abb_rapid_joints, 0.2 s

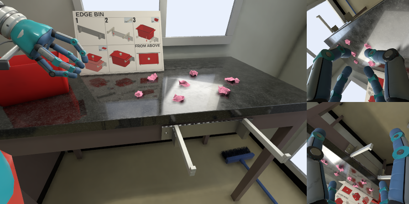R joints 44 45 -42 106 60 -71 -83, 509 -163 964, 36 39 -85, -74 68 0, 126, tips 0 -73 123, 72 0 123, 0 72 123, -72 0 123. L joints -50 67 35 131 102 -47 -33, 281 425 1009, 55 -47 -69, -61 34 -72, 35, tips 0 24 123, 24 0 123, 0 -24 123, -24 0 123. Torso joints 519. Base. Head 40 34. Camera 144 57 1131, 63 53 -56, 64 -77 0
T_ROB_R: MoveAbsJ [43.6,45.2,-41.8,105.6,59.7,-71.1,-82.7], vmax, fine, tool0;
T_ROB_R: g_MoveTo 126.1;
T_ROB_R: Set_thumb [0.0,-72.6,123.2];
T_ROB_R: Set_index [72.4,0.0,123.3];
T_ROB_R: Set_middle [0.0,72.4,123.3];
T_ROB_R: Set_ring [-72.4,0.0,123.3];
T_ROB_L: MoveAbsJ [-50.3,67.3,34.6,130.7,102.1,-46.5,-32.7], vmax, fine, tool0;
T_ROB_L: g_MoveTo 35.2;
T_ROB_L: Set_thumb [0.0,24.2,122.7];
T_ROB_L: Set_index [24.4,0.0,122.9];
T_ROB_L: Set_middle [0.0,-24.4,123.0];
T_ROB_L: Set_ring [-24.3,0.0,123.0];
Set_torso [518.7];
Set_base [0.0,0.0,0.0];
Set_head [40.0,34.1];

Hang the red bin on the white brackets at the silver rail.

T_ROB_R: Set_index [72.3,0.0,123.3];
T_ROB_R: Set_ring [-72.3,0.0,123.3];
T_ROB_L: MoveAbsJ [-50.2,61.8,44.8,125.4,103.8,-61.4,-25.6], vmax, fine, tool0;
T_ROB_L: Set_thumb [0.0,24.4,122.8];
T_ROB_L: Set_index [23.9,0.0,122.9];
T_ROB_L: Set_middle [0.0,-23.8,123.0];
T_ROB_L: Set_ring [-24.0,0.0,123.3];
